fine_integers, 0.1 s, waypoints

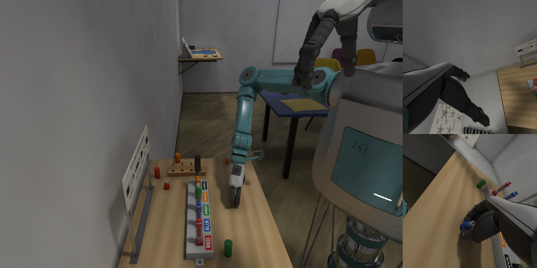R 311 -337 819, -1 0 -100, 78 62 0, 21, tips 15 29 125, 23 65 125, 6 65 125. L 472 27 1383, 0 0 -100, -100 0 0, 96, tips 15 12 123, 21 -106 124, 4 -106 125. Base. Camera 834 252 1465, -48 -77 -43, -85 53 -1
31107,-33705,81876,-13644,-28232,12,2111,1491,2901,12478,2349,6515,12540,628,6509,12519,47185,2746,138278,22200,-22214,-9,9600,1519,1198,12310,2117,-10567,12423,409,-10622,12529,0,0,0

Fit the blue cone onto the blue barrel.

31122,-33720,81569,-13756,-28199,12,398,1540,3346,12345,2347,6186,12536,627,6325,12478,47181,2749,138278,22219,-22204,8,9600,1519,1198,12310,2117,-10567,12423,409,-10622,12529,1,6,4
